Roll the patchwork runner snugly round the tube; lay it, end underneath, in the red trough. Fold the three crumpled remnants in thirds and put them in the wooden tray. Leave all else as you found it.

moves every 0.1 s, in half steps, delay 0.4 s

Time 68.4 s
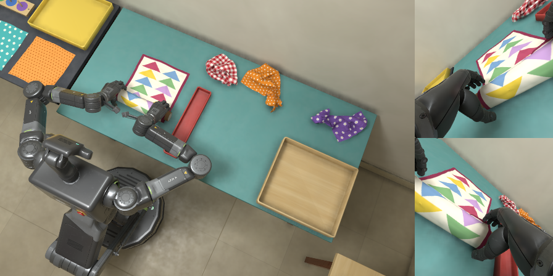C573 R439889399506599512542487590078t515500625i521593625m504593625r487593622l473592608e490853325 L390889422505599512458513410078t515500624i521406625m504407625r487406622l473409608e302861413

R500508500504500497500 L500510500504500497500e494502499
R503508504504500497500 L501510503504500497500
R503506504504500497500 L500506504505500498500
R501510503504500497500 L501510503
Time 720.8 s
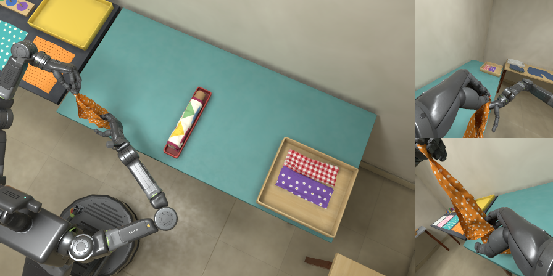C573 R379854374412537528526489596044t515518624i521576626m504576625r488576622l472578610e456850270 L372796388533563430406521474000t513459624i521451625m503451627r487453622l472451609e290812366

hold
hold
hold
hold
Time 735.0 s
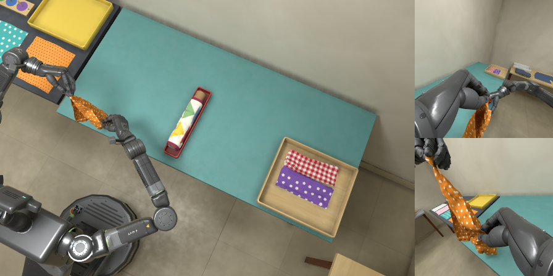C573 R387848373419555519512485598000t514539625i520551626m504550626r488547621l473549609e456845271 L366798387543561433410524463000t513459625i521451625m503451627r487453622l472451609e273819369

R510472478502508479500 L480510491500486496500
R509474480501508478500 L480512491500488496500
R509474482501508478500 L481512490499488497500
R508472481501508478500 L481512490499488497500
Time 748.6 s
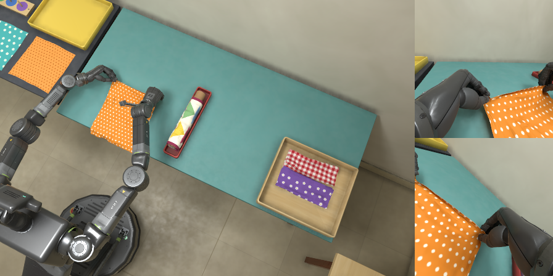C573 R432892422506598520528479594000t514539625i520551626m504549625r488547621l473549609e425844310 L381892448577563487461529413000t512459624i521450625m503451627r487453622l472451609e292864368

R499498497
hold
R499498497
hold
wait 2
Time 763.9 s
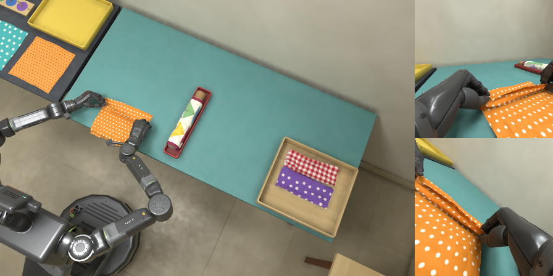C573 R418898387512590541526457586000t514539625i520551626m504549625r488547621l473549609e451850281 L368896415576565496458544421000t512459624i521450625m503451627r487453622l472451609e252868363

R500496496492500502500 L498500492490500506500
R501496494492500502500 L498498492490500506500
R499498493489500503500t502511496i500494498m500499499r500503500l499503500 L496500491492500507500t503491497i500504498m501502497r500497500l500497500
R498498492489500503500t501506498i500498499m500501500r500505500l499505500 L496496491492500507500t503496499i500501499m501500498r500496500l500496500
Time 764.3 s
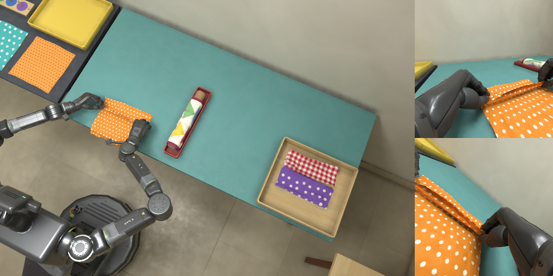C573 R418898386511592538527461588000t514539625i520551626m504549625r488547621l473549609e451849282 L366896412574567494457540419000t512459624i521450625m503451627r487453622l472451609e250868362

R498498492489500503500t501496499i501510501m500509500r500511501l500509500 L496498491492500507500t503506500i500493500m501492498r500489500l500491500
R498498492489500503500t501501499i500502499m500504500r500505500l500504500 L498496490489500508500t502502501i499498500m501498499r500495500l500496500
R498496492489500503500t500495500i500507499m500508500r500507500l500506500 L498498490489498508500t502508500i499493499m501493499r500493500l500494500
R497494489489500503500t500498500i500502499m500503500r500503500 L498496487491498509500t501503500i500497500m500497500r500497500
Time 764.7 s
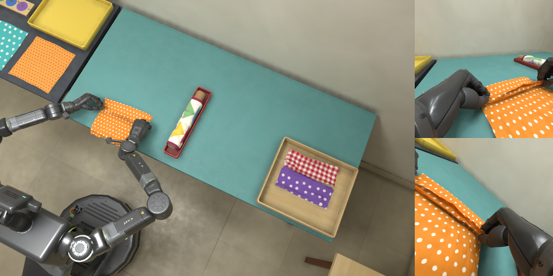C573 R418898385510594532527467590000t514539625i521551626m504549625r488547621l473549609e451846283 L366896411571570489456532416000t512458624i521450626m503450627r487453622l472451609e250865363

R496494486489500503500t500492500i500507500m500507500r500508500l500507500 L496496486493500510500t500508500i500492500m500492500r500492500l501493500
R496494486489500503500t500497500i500502500m500502500r500503500l500504500 L494494486493500510500t500503500i500497500m500497500r500497500l500496500
R495494488489500503500t500493500i500506500m500506500r500507500l500507500 L494494486494500508500t500507500i500493500m500493500r500493500l500492500
R497494489489500503500t500489500i500510500m500510500r500510500l500510500 L495494488492500507500t500510500i500490500m500490500r500490500l500490500
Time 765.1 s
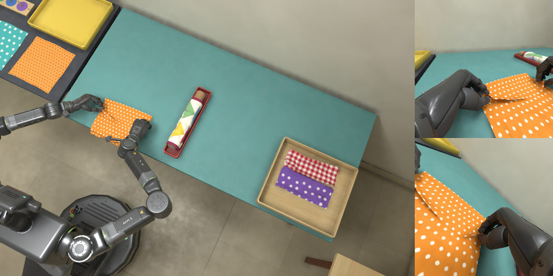C573 R418899384508597524528474593003t515538624i521556625m504556625r488556621l472557609e450843284 L365897409568572485455524414001t515462625i521445625m504445625r487444622l472443609e250862364

R498496492t500486500i500514500m500514500r500513500l500514500 L496496491t500514500i500487500m500487500r500490500l500488500
Rm500510500 Lt500510500r500490500l500490500
L499498497
Lr500497500
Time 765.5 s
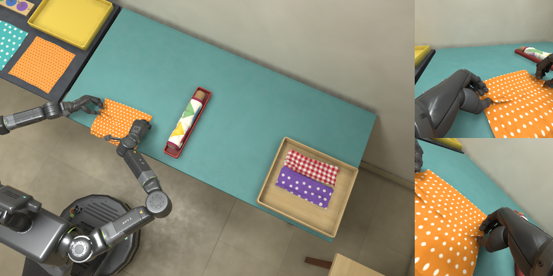C573 R417898382505598517529482594015t515532624i521561625m504562625r488563622l472564609e450841284 L364896407563575481454517413015t515468624i521438625m504438625r487438622l472436609e249860364

hold
hold
hold
hold
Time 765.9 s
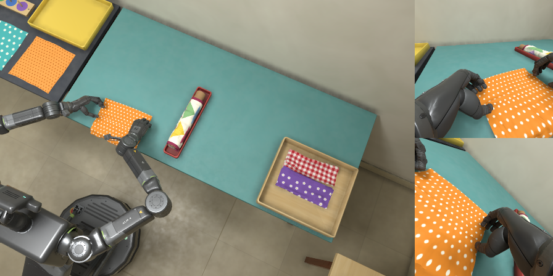C573 R416898381505599514529485595042t515519624i521575625m504575625r487575622l472578609e450840284 L363896406562576479453514413040t515481624i521425625m504425625r487425622l472423609e249859364

hold
L501496498
L503496499
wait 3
R498494492 L498494490504498505500
R494490486503500499500 L498492483508498506500
R491484479507500499500e507492488 L495486475515500510500
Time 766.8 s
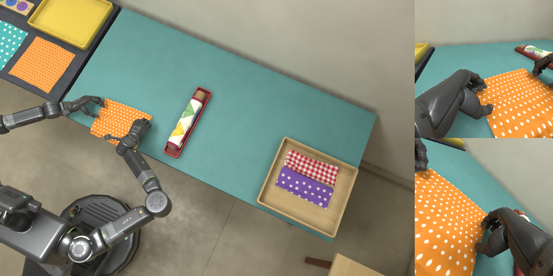C573 R416898381505599514529485595043t515518624i521575625m504576625r487576622l472578609e450840284 L364896406562576479453514413041t515482624i521425625m504425625r487424622l472422609e250859364

R486482475508500498500 L493484467517500514500
R484480471508500498500 L492480464519498515500
R485482469508500498500 L495482463519498515500
R484486471510500498500 L495486463520498513500
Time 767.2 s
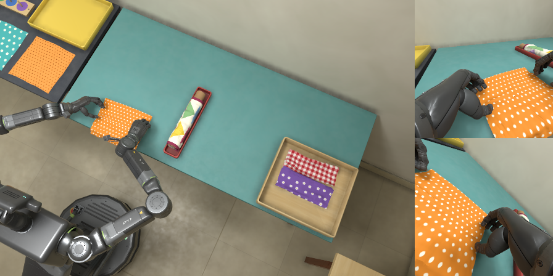C573 R416897379505599515529484594043t515518624i521575625m504576625r487576622l472578609e450840283 L363895404560578482454515413041t515482624i521425625m504425625r487424622l472422609e249859364

R484490471511500497500 L495490463520498513500
R483494468513500498500 L492494464521498511500
R484496466514500496500 L493498462522498510500
R482500465514500496500 L491502461523498508500
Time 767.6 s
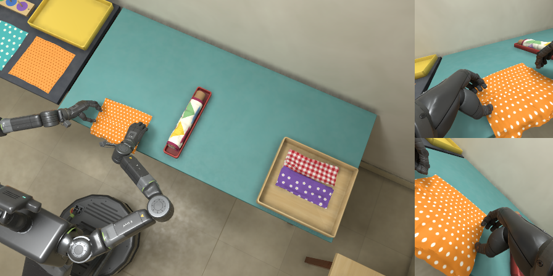C573 R413893374506598521528478593043t515518624i521575625m504576625r487576622l472578609e452839280 L362893398551586494453522415041t515482624i521425625m504425625r487424622l472422609e248859364

R482500465514500496500e506512485 L493502462521496507500
R484502466514500496500e506512485 L493502462521496507500
R484502466514500494500e505516487 L493502462523496508500
R484502466516500495500e501520489 L492504464523496508500
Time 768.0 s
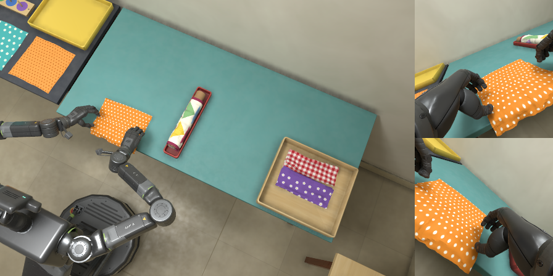C573 R410892368509595530528469591043t515518624i521575625m504576625r487576622l472578609e454842276 L360892392545589508452531418041t515482624i521425625m504425625r487424622l472422609e247860363

R483502468515500497500 L491506466523496508500
R487508473515500497500 L492510468522496505500e510516498
R489514478514500494500r500501500 L494516474522496501500i500499500m500499500r500499500l500499500
R492520482517500493500 L495520479523494499500
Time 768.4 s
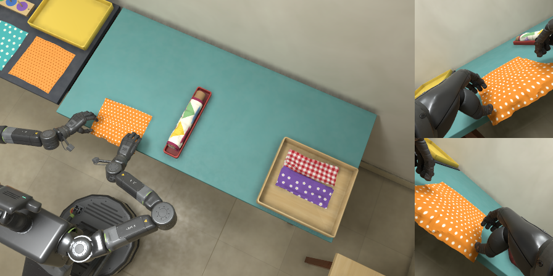C573 R407893362512591539527459587043t515518624i521575625m504576625r487576622l472578609e456844273 L359893385540589523453541422041t515482624i521425625m504425625r487424622l472422609e248863363

R492520485517500493500t500499500i500501500m500501500l500501500 L494524481523492499500t500501500
R494520486516500495500 L496522482522492496500
R495522488516500495500r500501500 L496524482522494496500t500501500i500499500m500499500r500499500l500499500
R496522491518500496500 L495524488523494494500
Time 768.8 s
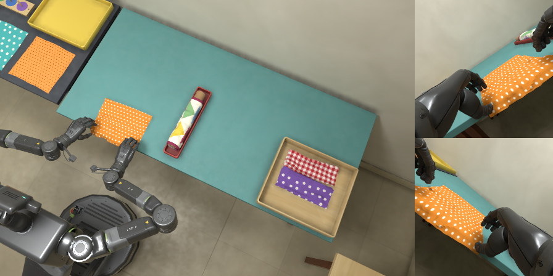C573 R405895358515586548525449582043t515518624i521575625m504576625r487576622l472578609e456849270 L357895380537585537454552428042t515482624i521425625m504425625r487424622l472422609e250867362

R498520495519500494500t500499500i500501500m500501500l500501500 L498524492522496493500t500502500i500498500m500498500r500498500l500498500
R500518500519500494500 L500522500521498491500r500499500e505526487
R503516504517500493500e493522505 L502522505520498488500r500499500e501520489
R502512508514500494500 L502518508517500489500
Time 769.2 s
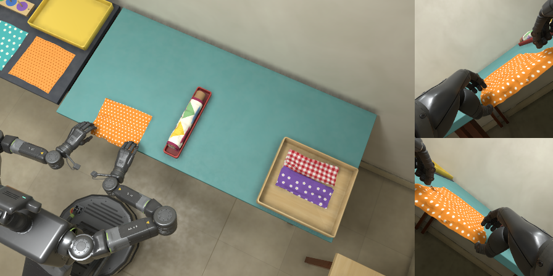C573 R404899356518579558523439576044t515517624i521576625m504576625r487577622l472579609e456856269 L356900378537577552458563435044t515483624i521424625m504424625r487423622l472421609e252875359

R504508509511500497500 L503512511514500491500
R506504510508500498500 L506504514509500496500
R506500510505500498500 L508500515
R505498512 L508498515504500497500
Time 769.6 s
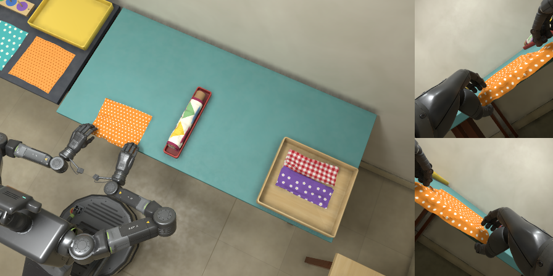C573 R404903356521571567521430568046t515517624i521577625m504577625r487577622l472580609e454862268 L357904378540567563464575444047t515484624i521422625m504422625r487422622l472420609e252881357

R503496511503500499500 L506498514
R502496508503500499500 L505498512
R503496504 L503496506501500498500
R502498501 L501498503
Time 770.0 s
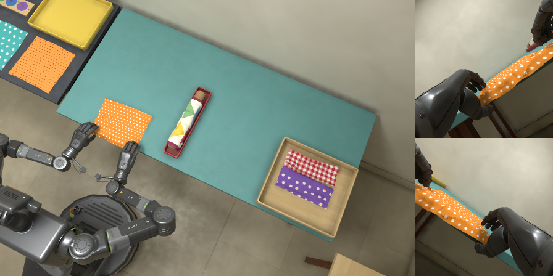C573 R405904359522567571520426564046t515517624i521577625m504577625r487577622l472580609e454864269 L358905381542562566466579448047t515484624i521422625m504422625r487421622l472420609e253882356

L500498500
hold
hold
R499494497t500503500m500499500r500496500l500496500 L497494496t500499500i500501500m500501500r500501500l500501500
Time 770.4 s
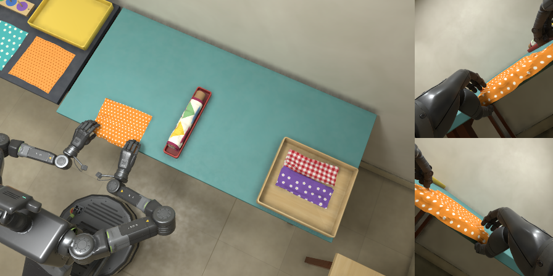C573 R406903361522566572519425563046t515517624i521577625m504577625r487577622l472580609e453864269 L359905384543560567467580449047t515484624i521422625m504422625r487421622l472420609e254882356

R497492496503500499500t501507499i500497500m500498499r500495500l500495500 L497488494499500502500t500498500i500502500m500502500r500502500l500502500
R497490494t500501500i500500501m500499500r500498500l500497500 L495486493t500496500m500501500r500506500l501506500
R497490494t500504500i500498500m500498500r500497500l500497500 L496486495499502502500t500498500m500502500r500502500l501501500
R497490494t500500501i500498500r500499500l500499500 L496486495497502501500m499500500r500505500l500504500
R497488494t500504500i500494500m500495500r500496500l500496500 L497484494496500503500t500495499i500503500m500501500l500504500
R497490494497500501500t500504500 L497484494496500503500t500498500i500502500m500502500r500502500l500501500
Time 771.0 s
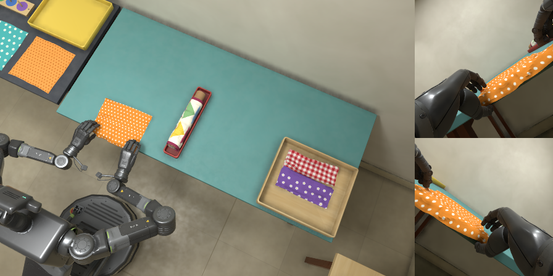C573 R406903360522566572519425563042t515519624i521576625m504576625r487574622l472576609e453864269 L359905383543561567467579449045t515483624i521423625m504423625r487422622l472420609e254882356

R498490495i500495500m500495500 L498486495496500503500t500496500i500505500m500505500r500502500l500502500
Ri500499500m500499500r500496500l500496500 L497490496t500497500i500505500l500502500
Rt500506499i500496499m500499500r500496500l500496500 Lm500504500
Rt500501500i500499500r500498500l500498500 Lt500496500i500501500m500501500r500504500l500504500
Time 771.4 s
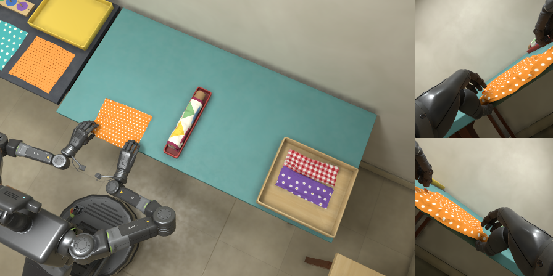C573 R405901359522565572519424562037t515522625i521573625m504574625r487571622l472574609e454864269 L358902383542562566466578448041t515480624i521425625m504424625r487428622l472426609e253881357

Rt500504499i500497500m500498500r500497500l500497500 Lt500499500m500501500r500501500l500501500
Rt500497500i500501500r500503500l500503500 Lt500498500i500502500r500504500l500504500
Ri500501500 Lt500501500i500501500m500501500r500498500l500498500
hold
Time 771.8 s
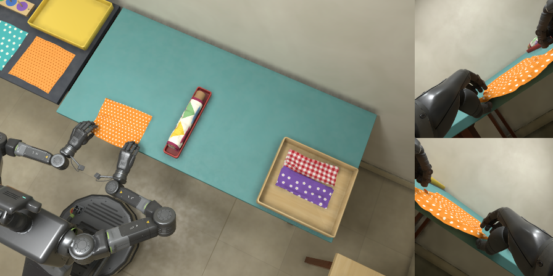C573 R405900359522566572520425563028t515526624i521569625m504570625r487567622l472569609e454863268 L358900382542564565465577446031t515476624i521430625m504429625r487430622l472428609e252880357

Li500499500
hold
hold
hold
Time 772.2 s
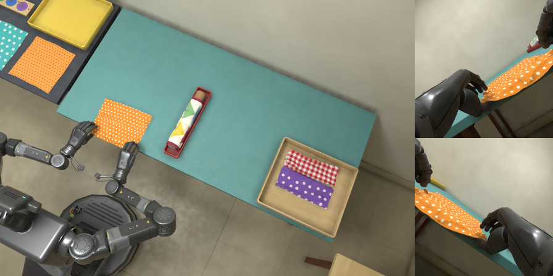C573 R405900359522566572520425563027t515526624i521568625m504568625r487568622l472570609e454863268 L358900382542564565465577446028t515474624i521432625m504430625r487433622l472431610e252880357

R499496497498500499500r500496500l500496500 L499498497499500502500t500499500r500504500l500504500
R499496497497500501500t500505500i500498500m500499500r500494500l500494500 L499498497497500501500t500495499i500502500m500501500r500505500l500506500
R499498497t500501500m500498500r500498500l500498500 Lt500499500r500502500l500502500
R499500497497500501500t500504500i500495500m500495500r500497500l501497500 L498498499497500501500t500497500i500505500m500504500r500504500l500503500
Rt500503500e500492504 Lm500504500
R499496497497500501500i500495500m500495500r500496500l500496500 L498496499497500501500t500497500i500505500m500504500r500505500l500505500
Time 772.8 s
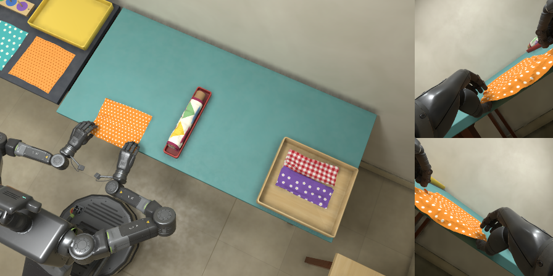C573 R405900359522567571519425564028t515525624i521568625m504568625r487568622l472570609e454863268 L358901382541564564465577446029t515475624i521431625m504431625r487431622l472429610e252880357

Rt500503500i500496500 L499498497496500503500t500497500i500504500m500504500
R499498497497500501500t500503500i500495500m500496500r500497500l500497500 L499498497496500503500t500497500i500505500m500504500r500504500l500504500
Rt500503500i500497500m500497500 L499498497496500503500t500497500m500504500e502490508
R499498497t500503500i500496500m500496500r500496500l500496500 L498496499495500504500t500497500i500504500m500504500r500504500l501504500
